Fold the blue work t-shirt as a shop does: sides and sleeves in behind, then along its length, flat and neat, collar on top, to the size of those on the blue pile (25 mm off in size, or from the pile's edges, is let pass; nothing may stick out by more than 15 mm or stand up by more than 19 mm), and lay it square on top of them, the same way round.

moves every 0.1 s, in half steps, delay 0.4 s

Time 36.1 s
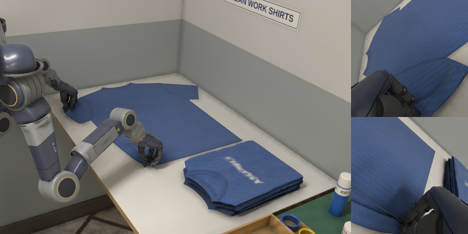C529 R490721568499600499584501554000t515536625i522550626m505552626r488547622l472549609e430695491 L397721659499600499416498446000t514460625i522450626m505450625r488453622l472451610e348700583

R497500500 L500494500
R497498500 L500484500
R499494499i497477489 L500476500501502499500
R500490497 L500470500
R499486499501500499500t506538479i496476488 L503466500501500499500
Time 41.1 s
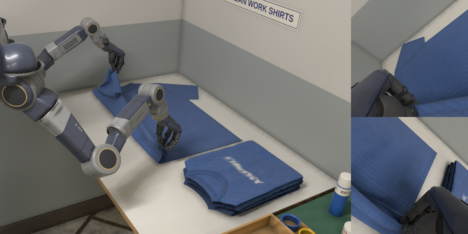C529 R503708577483598489582521553000t514539624i522551626m502550625r488547622l472549609e458678501 L446685690500600499416499446000t514459625i522450626m505449625r488453622l472451610e363675649

R507506504497500503500i496476488 L526522516
R507504504497500503500 L526524516
R507504504498500504500 L525526515
R507506504498500504500 L522528512
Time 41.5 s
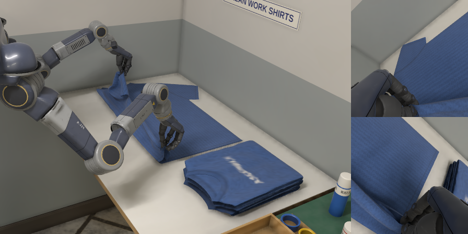C529 R505709578480597487582524552000t514539624i522551626m502549625r488547622l472549609e460677503 L453690695499600499416499446000t514459625i522450626m505449625r488453622l472451610e368672650

R506506503 L519528512
R504506502499500501500 L518528510
R504506502497500503500 L515528510
R506506503498500504500 L514528509
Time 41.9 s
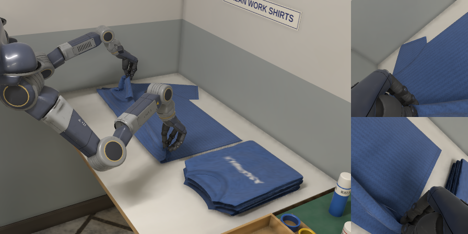C529 R507711579477596485581528552000t514539624i522551626m502549625r488547622l472549609e462675506 L459696699499600500416499446000t514458625i522450626m505449625r488453622l472451610e372670650

R504508502498500504500 L513526507
R503506500 L511526506
R503506500499500501500 L508526503
R503506500497500503500 L506524503
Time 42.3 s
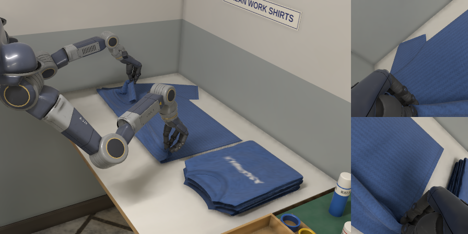C529 R508712580475595484580530551000t514539624i522551626m502549625r488547622l472549609e463674507 L463703701500600500416499446000t514458625i522450626m505449625r488453622l472451610e375668649

R501506501 L506524503
R501504501499500501500 L506520503501500499500
L501512501
hold
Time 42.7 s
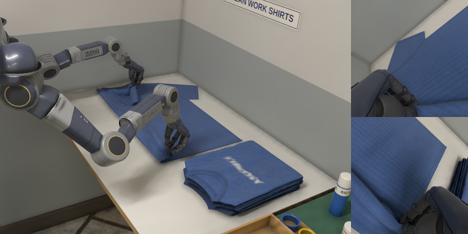C529 R509714580473595482580533551000t514539624i522551626m502549625r488547622l472549609e463673509 L466709703500600500416500446000t514458625i522450626m505449625r488453622l472451610e378668649

L497498497
R499500499
hold
hold
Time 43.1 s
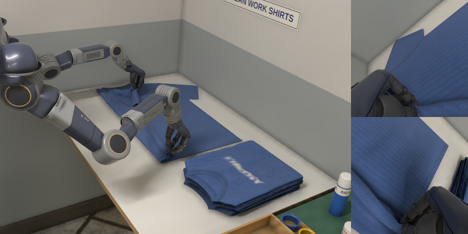C529 R510715581472594481579534551000t514539624i522551626m502549625r488547622l472549609e464672510 L467713704500600500416500446000t514458625i522450626m505449625r488453622l472451610e379668648

hold
hold
hold
hold
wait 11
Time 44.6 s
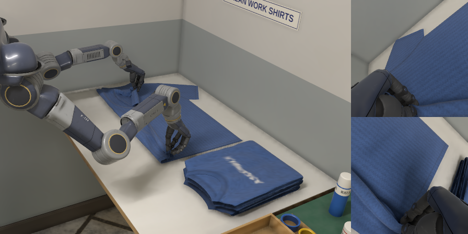C529 R510715581472594481579534551000t514539624i522551626m502549625r488547622l472549609e464672510 L467713704500600500416500446000t514458624i522450626m505449626r488453622l472451610e379668648

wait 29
R499500499 L496500498
R499502499 L493504496
R500504500 L492508494
R500504500 L492508494
R500504500 L492510494
R500506500 L492510494
R500506500 L492510494
R499504499 L492508494
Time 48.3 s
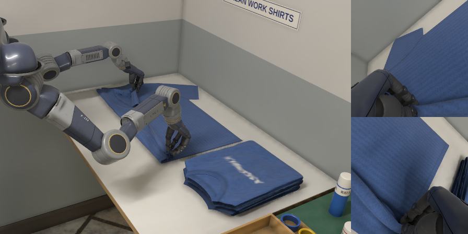C529 R510716581472594481579534551000t514539624i522551626m502549625r488547622l472549609e464672511 L466714703500600500416500446000t514458624i522450626m505449626r488453622l472451610e378669648

R499504499 L493508493
L495506494
R500502500
hold
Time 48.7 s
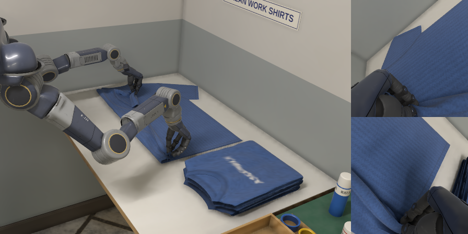C529 R510717581472594481579534551000t514539624i522551626m502549625r488547622l472549609e464672511 L465717702500600500416500446000t513458624i522450626m505449626r488453622l472451610e377671647

hold
hold
R500498497504500496500t506538480r500501500 L500498500501500499500t507462478i496523488l500499500
R501498499507500490500t504525488i498488494m502498497r499507501l498506501 L501498501502500496500t505475487i497512494m499504497r499493501l499494501e497496506
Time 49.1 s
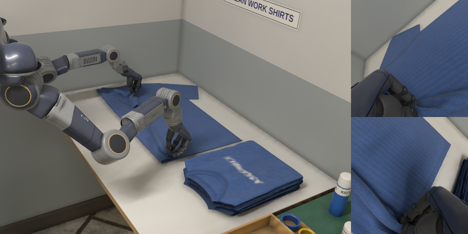C529 R511718581472594481579534551000t514539624i522551626m502549625r488547622l472549609e463672511 L464718702500600500416500446000t513458624i522450626m505449626r488453622l472451610e376672646

R501498499507500487500t501499499i499507500m502514501r499519501l498517501 L501498499502500496500t502502498i499492500m498488500r499484501l498482501
R500498500507500487500t500480501i499520500m501523501r499528501l500525500 L501498501503500497500t502523501i499480501m499479501r500475500l499476500
R500498500507500487500t500476501i499520500m501518500r500520500l501519500 L503498500503500497500t503526501i501476500m500482500r500481500l501479499
R500498500507500487500t500478501i499520499m501516500r501508498 L503498500503500494500t502524501i501480499m500485500r501491499
R500498500507500487500t500491500i500509499m501507500r501504498l502506499 L503498500t500509500i500492499m500494500r501494499l502494499
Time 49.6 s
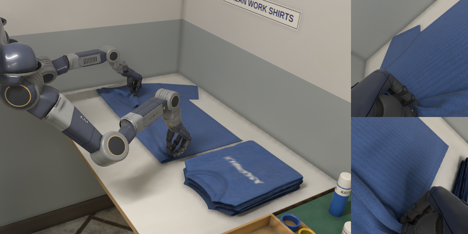C529 R511718582475595484580530551000t514540624i522552626m502550625r487548622l472550610e462674510 L464718702501600501416502446000t513458624i521449626m505448625r487452622l472450610e375672647

R500498500507500487500t500499499i500503499r501503499e492508486 L501498501502500496500m500497500
R501498499507500487500t500501500i500499500 L503496500503500494500t499499500i500501500r500496500
R503498500509500489500 L503498500l500499500
R501498501509500489500 L501498501503500497500
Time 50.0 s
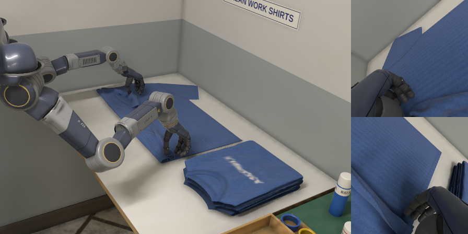C529 R512718582484598489583519553038t515520625i521573626m504572625r487573622l471573610e459677506 L465718703504600503416505446038t515480625i521426626m504428625r487429622l472425610e375673646

R500498500507500487500 L501496501504500496500
R500500500507500487500 L501498501503500494500
R500500500507500487500 L503496500502500496500
R500500500507500487500 L503498500502500496500
